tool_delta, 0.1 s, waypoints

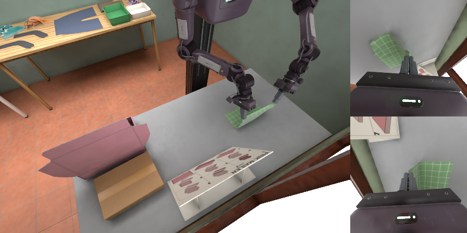R 347 749 499, 18 92 -34, -43 38 82, 2. L 558 751 604, -34 83 -44, 23 -37 -90, 2. Base. Camera 885, -4 83 56, 100 4 0

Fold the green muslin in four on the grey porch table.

R500499500499501500501 L500501499501499505498 B500501500
